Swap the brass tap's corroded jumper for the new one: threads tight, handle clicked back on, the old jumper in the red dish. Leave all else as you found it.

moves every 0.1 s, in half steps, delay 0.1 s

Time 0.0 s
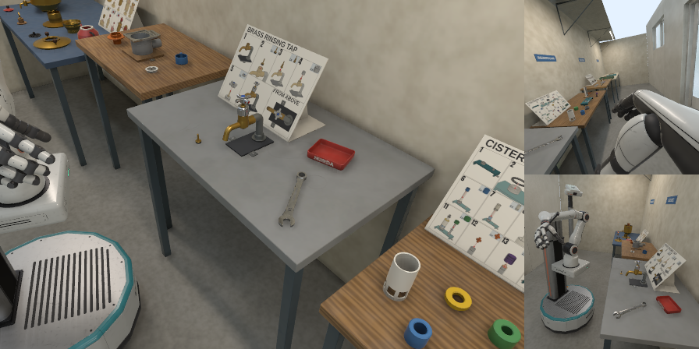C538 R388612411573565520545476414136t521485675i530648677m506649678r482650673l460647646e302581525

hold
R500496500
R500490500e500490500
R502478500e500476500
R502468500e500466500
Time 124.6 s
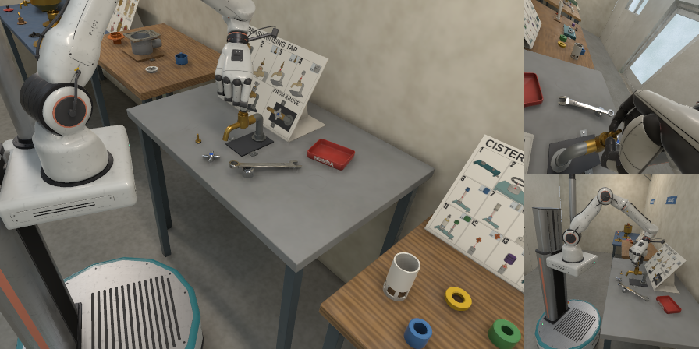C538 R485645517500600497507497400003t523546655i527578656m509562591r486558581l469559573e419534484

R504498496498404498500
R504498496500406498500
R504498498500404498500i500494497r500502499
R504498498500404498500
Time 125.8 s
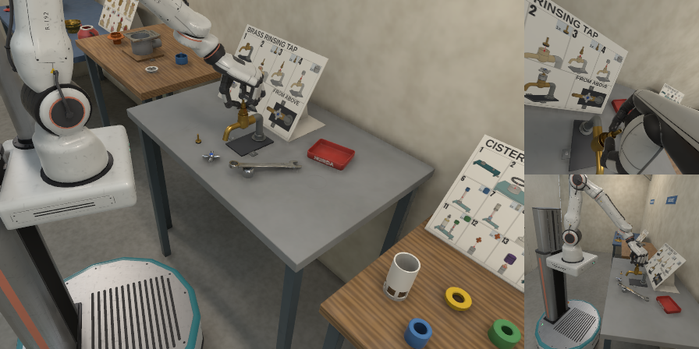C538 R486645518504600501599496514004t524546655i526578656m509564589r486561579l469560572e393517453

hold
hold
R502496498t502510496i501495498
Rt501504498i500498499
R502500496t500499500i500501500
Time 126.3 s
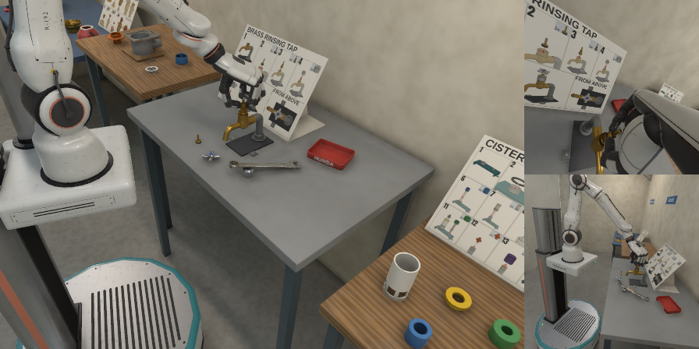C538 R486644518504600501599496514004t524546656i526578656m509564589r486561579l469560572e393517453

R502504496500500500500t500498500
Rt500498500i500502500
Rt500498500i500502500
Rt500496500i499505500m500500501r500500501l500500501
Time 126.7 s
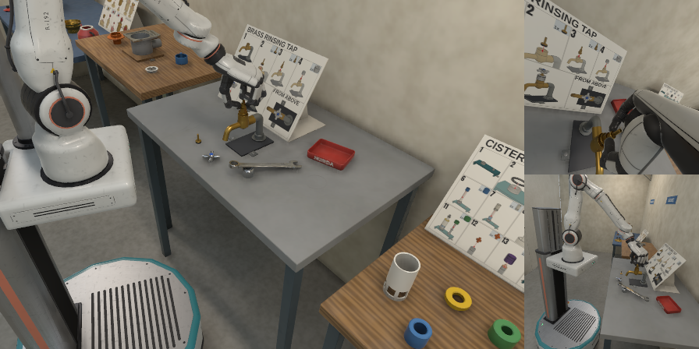C538 R486645518504600501599496514007t524544655i526579657m509564589r486561579l469560572e393517453

Rt500495500i499509500m500499507r500499502l500499502
Rt500498499i499507500m500497510r500497508l501497507
Rt500502499m500498511r500498505l501498505
Rt500506499i500499500m500500508r500498509l501498507
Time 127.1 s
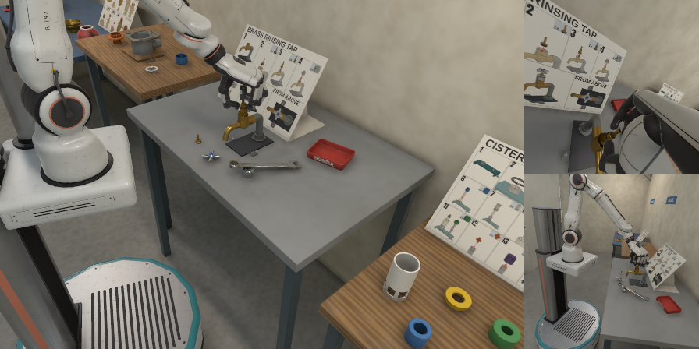C538 R486645518504600501599496514014t524539655i525588657m509562596r486559583l469558575e393517453

Rt500506500m500501506r500499507l501499506
R498498498i500497500r500499507l501499506
Rt500499500i500495500
Ri500495500r500500501l500500501
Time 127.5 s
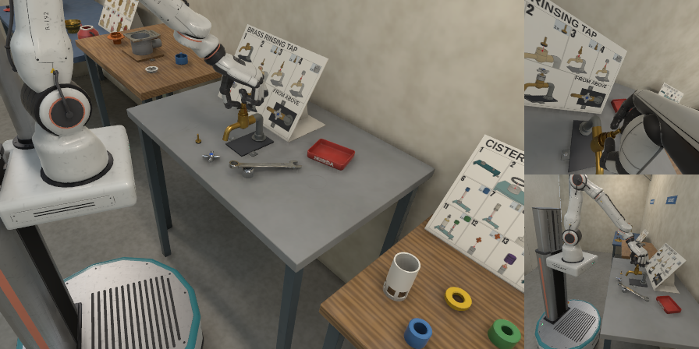C538 R486645518504600501599496514008t524545655i525587657m509562605r486557593l470556584e393517453

R500500498i501495500
Ri501495500
Ri501495500
Ri500495500
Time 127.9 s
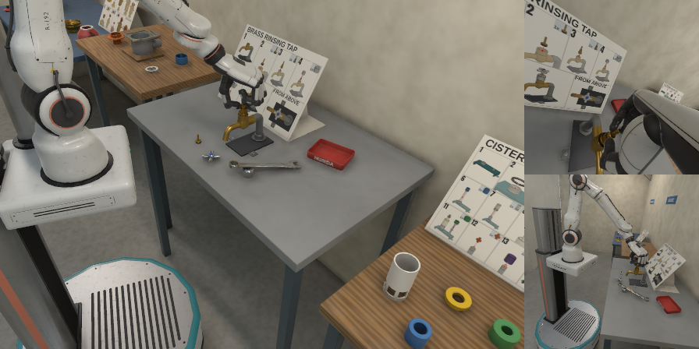C538 R486645518504600501599496514007t524543655i526581657m509562605r486557594l470556585e393517453

Rt500502500i500499500
Rt500506499i500497498m499500499r500500499l501500499
Rt501509497i501495496m500500496r500500496l501500496
Rt501510496i501492495m500500495
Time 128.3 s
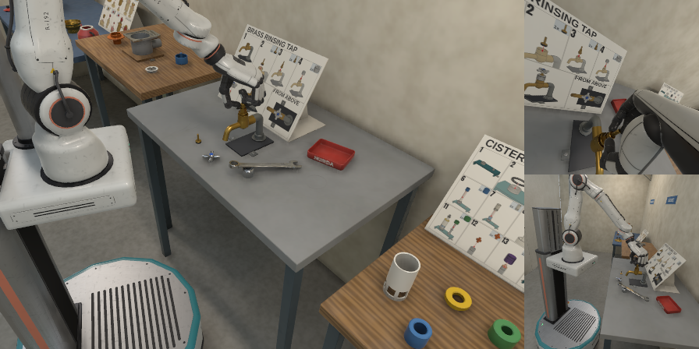C538 R486645518504600501599496514005t524544655i526578657m509562605r486557594l470556585e393517453

R498496498m500500495r500500496l501501496
R498494498t501510497i502490495m500500496r500500496l501501496
R500494498m500500496r500500496
Rm500500496r499501496l500501497
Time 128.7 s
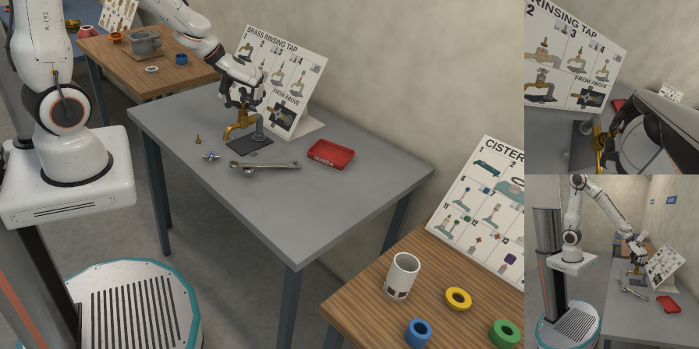C538 R486645517504600501599496514004t525545655i526579657m509562599r486557588l471556579e393517453

Rm500500496r499501496l500501497
Rm500500496r500501496l500501497
R500494498t500509496m500500496r500501496l500501497
R498482498
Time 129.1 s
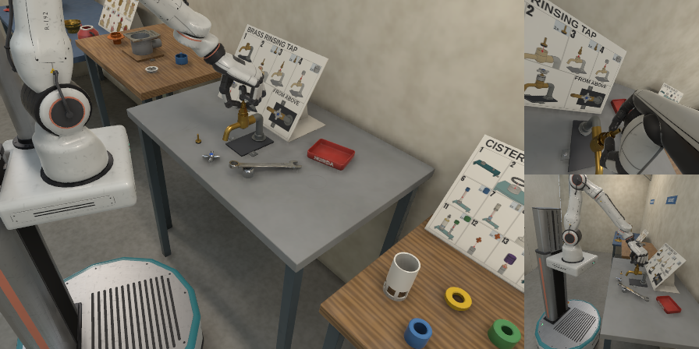C538 R486644517504600501599496514004t525545655i526579658m509562593r486558583l470558575e393517453

R498466500m500501497r499502498l500501498
R498450502
R496442510
R485462540500500500500m500501500r500502499
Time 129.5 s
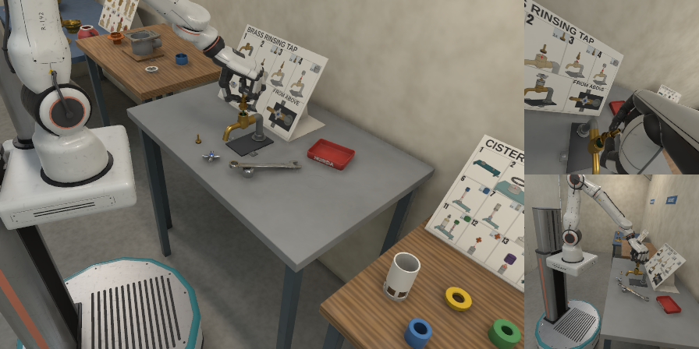C538 R486638518505600501599495514005t525545655i526579658m509563589r486560580l469559573e389516450

R476492573
R472526587498502500500
R474550579
R479570564
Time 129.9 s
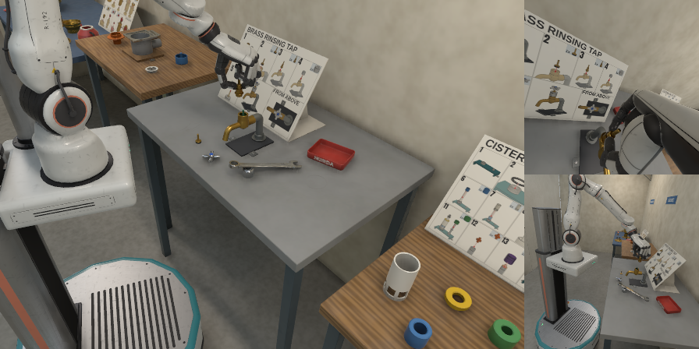C538 R482635531505600500599495513005t525545655i526579658m509564589r486561580l469559572e391517454

R483580552
R483588546504502500500
R485588544
R485582538
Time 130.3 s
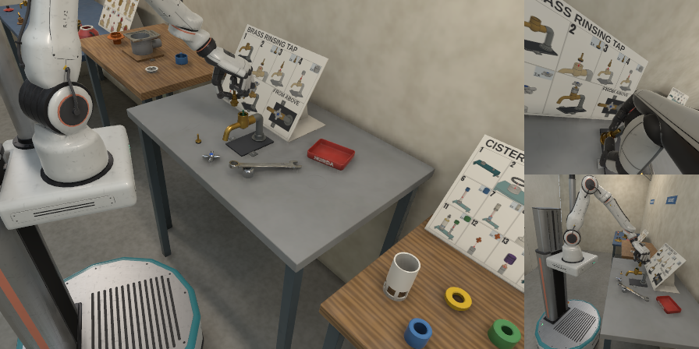C538 R478652544505600500599496512005t525545655i526579658m509564589r486561580l469559572e400521470

R487574528
R494560516
R498552504t500507497i501492496
R498536498t500502499i500497499
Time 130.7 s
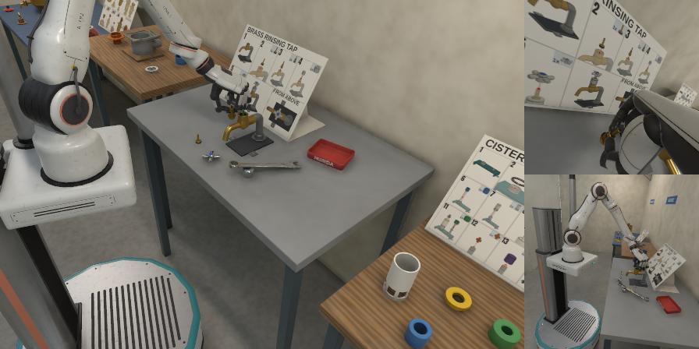C538 R475669551504600500599496511005t525545655i526579658m509564589r486561580l469559572e406528483

R498522496t500499500i500501500
R500510496t500498500i500502500
Rt500498500i500503500
Rt500497500i500503500
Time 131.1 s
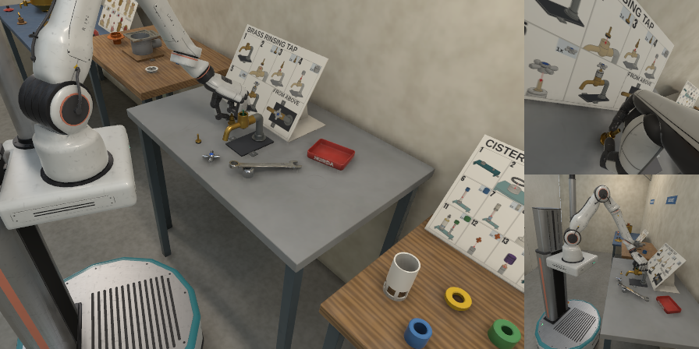C538 R475675551505600501599495512007t524544655i526580658m509564589r486561580l469559572e408531487

Rt500495500i499507500m500499502r500499502l500499502
R498498498i499509499m500499508r500500505
Rt500499500i499506499m500497511r500499506l501497507
R498490498t500502499m500498510r500495506l501498505
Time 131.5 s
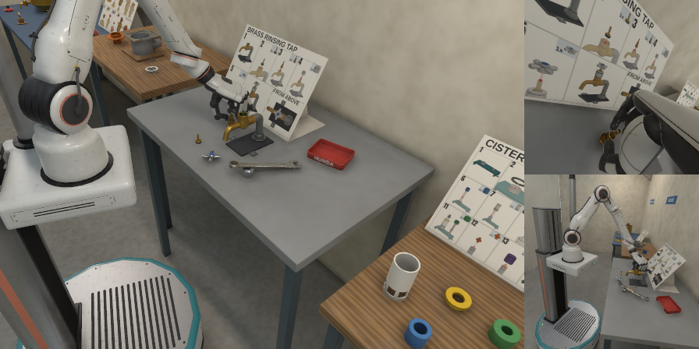C538 R475675551505600501599495512015t524539655i525587657m509563592r486560582l469558574e408531487

R498470498t500504500m499500507r500496506l501497505
R498450494500502500500t500504500i500499500m499501505r500498507l501499506
R496440486500506500500t500505499i500497499m500501502r500501505
R493436470498512500500t500501500i500498500m500500502r500501503
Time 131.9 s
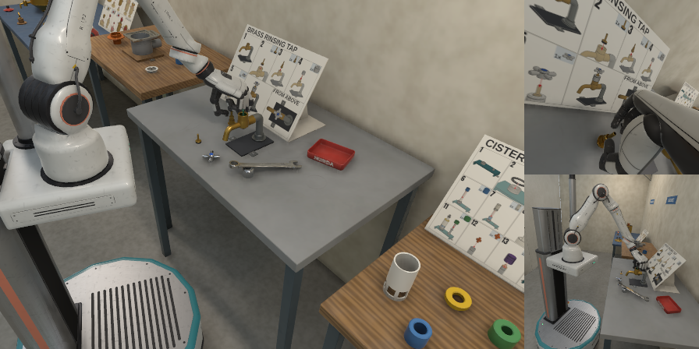C538 R475669551505600501599495511012t524543655i525590657m509562604r486556590l470555581e406528483

R485436446498522500500i500499500
R482436428498530500500t500501500i500497499m500500499r500500499l500501500
R480436418498534500500t501500500i500498500m500500501r500500501l500500501
R484440416498538500500t500501500i500499500m500500501
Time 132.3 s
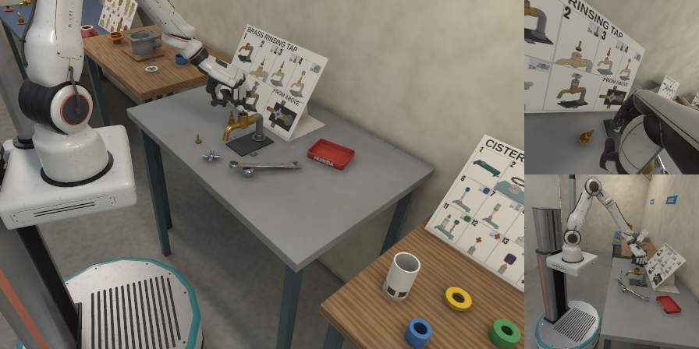C538 R473656540506600500600494496009t524544655i525588657m509561605r486557593l470555584e399522472

R496444414498546500500t500504499i500496499m500500499r500500499l500500499
R516454418496552500500t499503500i500499500m500501500r499500500l501500500
R538468429496558498500t500502499i501497499m500501500r500500499l500500499
R549480443496556498500t500500501i500501500m500501502r500500501l500500501
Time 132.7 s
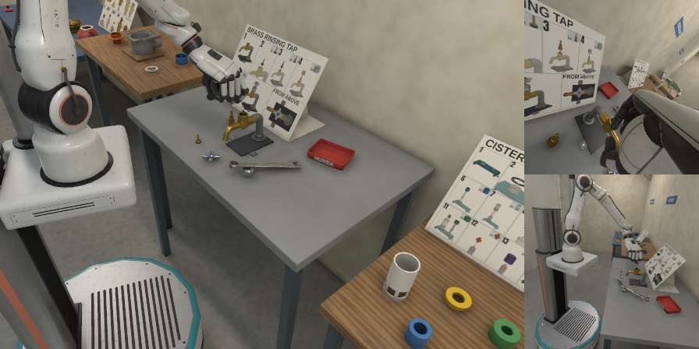C538 R472644523506600499593494464005t524547654i525586656m509561604r486557593l470555584e394518461

R543490459496542498500
R531494473496528498500
R514498484
R504500494498504500500
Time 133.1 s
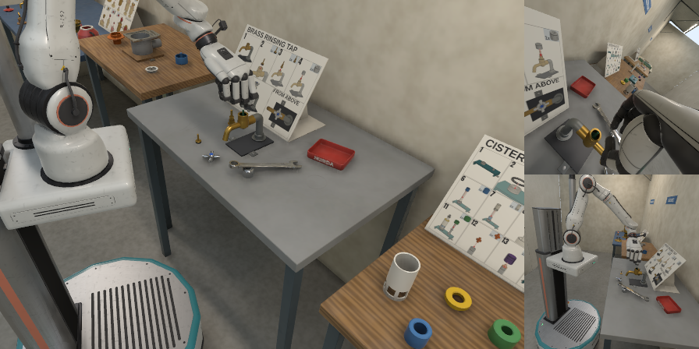C538 R481641513506600496577492436006t524547655i525587656m509562606r486557594l469555585e398520465

hold
hold
R508508506
R518520516
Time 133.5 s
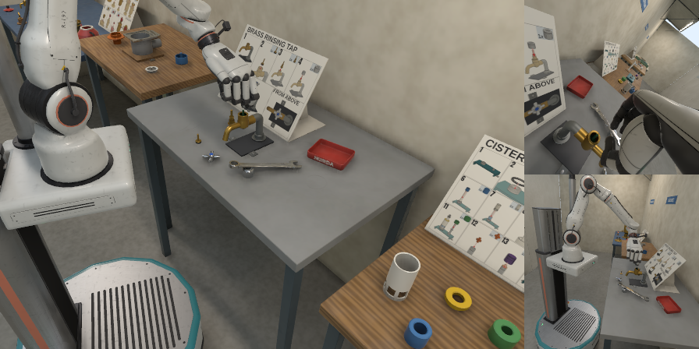C538 R481641513506600495576492435006t524547655i525587656m509562606r486557594l469555585e399520466

R518528516
R514528510t500502500i500497500
R506524504500500498500t500502499i500498499m500500499r500500499l501500499
R504522502t500501500i500498500m499500500r499500500l501500500
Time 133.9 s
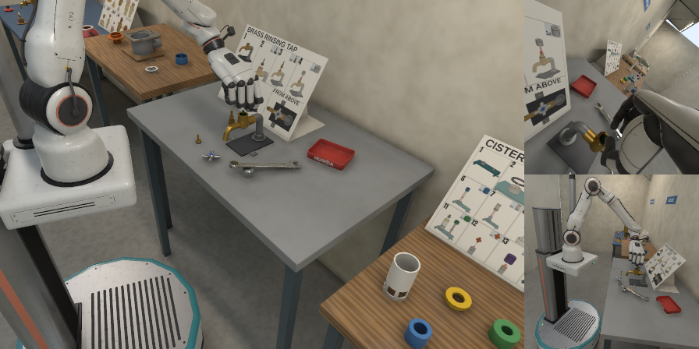C538 R485646516506600494576492435005t524548655i525586656m509562606r486557594l469555585e404523472

R500512500t500501499i500499499m500500499r500500499l500500499
Rt500504499i500497499m500500497r500500497l500501497
R498498496t500500499i500499500m500500501r501500500l501500500
Rt500502499i500498499m500500499r500500499l501500499
